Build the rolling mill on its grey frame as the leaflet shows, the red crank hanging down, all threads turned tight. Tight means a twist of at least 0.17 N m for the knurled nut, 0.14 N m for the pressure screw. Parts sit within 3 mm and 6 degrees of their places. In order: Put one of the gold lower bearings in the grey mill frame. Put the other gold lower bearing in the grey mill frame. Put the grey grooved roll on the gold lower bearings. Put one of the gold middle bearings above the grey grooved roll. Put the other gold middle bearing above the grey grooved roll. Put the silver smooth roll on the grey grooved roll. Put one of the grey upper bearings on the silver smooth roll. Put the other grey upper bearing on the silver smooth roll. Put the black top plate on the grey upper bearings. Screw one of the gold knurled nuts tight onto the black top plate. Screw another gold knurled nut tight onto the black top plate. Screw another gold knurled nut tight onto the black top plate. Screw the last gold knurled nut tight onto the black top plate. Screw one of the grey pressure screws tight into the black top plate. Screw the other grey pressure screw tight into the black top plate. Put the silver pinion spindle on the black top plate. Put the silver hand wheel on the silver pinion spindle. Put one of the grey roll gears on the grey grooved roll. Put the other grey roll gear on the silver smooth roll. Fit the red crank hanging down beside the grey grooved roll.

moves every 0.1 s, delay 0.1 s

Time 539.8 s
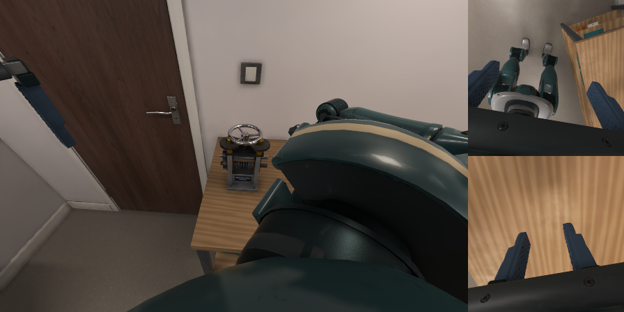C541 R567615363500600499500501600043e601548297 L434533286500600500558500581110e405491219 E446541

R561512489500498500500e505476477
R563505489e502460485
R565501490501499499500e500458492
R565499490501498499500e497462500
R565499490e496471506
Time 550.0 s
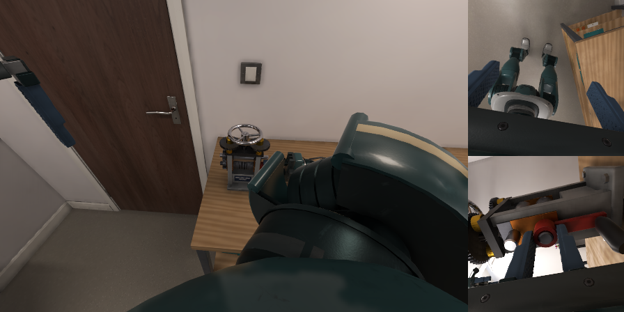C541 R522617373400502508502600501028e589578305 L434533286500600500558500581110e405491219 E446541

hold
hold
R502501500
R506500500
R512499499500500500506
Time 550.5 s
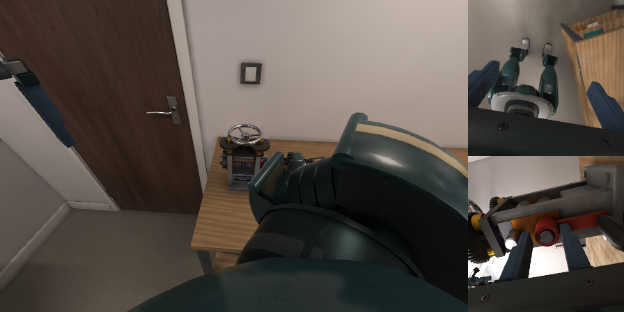C541 R523617373400501508502600501035e589577305 L434533286500600500558500581110e405491219 E446541

R519499498
R525498498500500500523
R527494498
R525491498500500500525
R522487499
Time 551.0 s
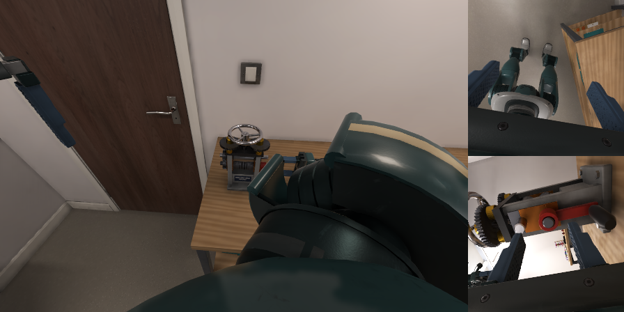C541 R535615372400502508502600501063e591574304 L434533286500600500558500581110e405491219 E446541

R519484499500500500524
R518483499
R517482499500500501524
R517482498
R517483499500500500510
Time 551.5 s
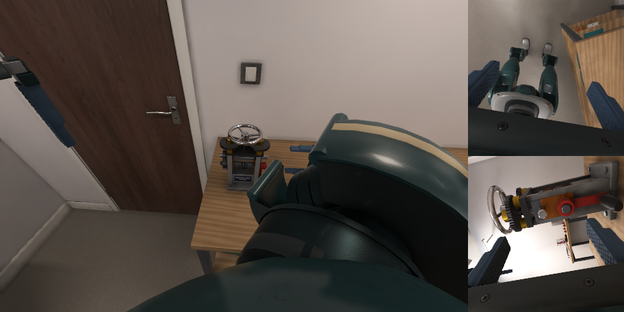C541 R545606371400501508501600501104e595568301 L434533286500600500558500581110e405491219 E446541

R516484499
R513487499
R508492499
R505495500
hold
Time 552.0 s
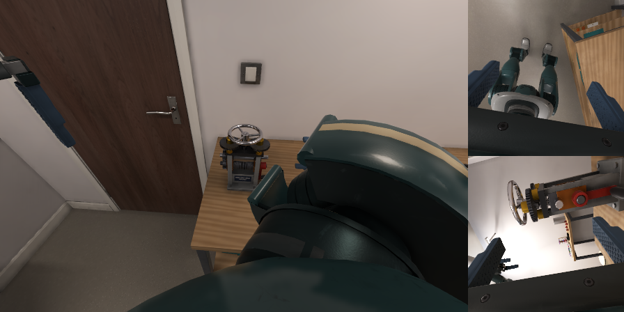C541 R552600371400502508502600501110e596564300 L434533286500600500558500581110e405491219 E446541

hold
hold
hold
hold
hold
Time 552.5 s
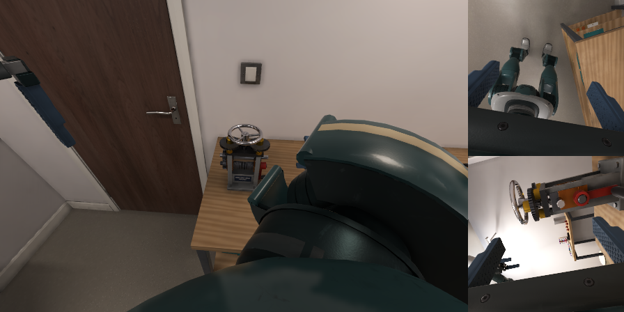C541 R552599371400502508502600501110e596564300 L434533286500600500558500581110e405491219 E446541

hold
hold
hold
hold
hold
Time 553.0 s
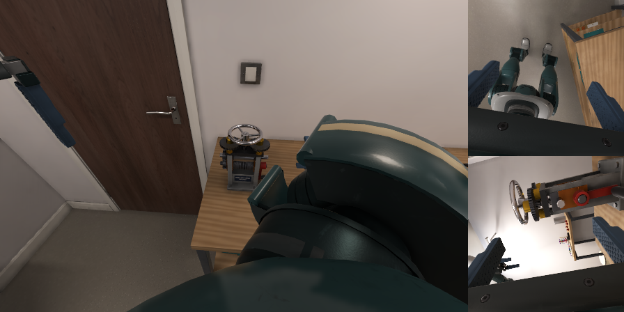C541 R552599371400502508502600501110e596564300 L434533286500600500558500581110e405491219 E446541

done
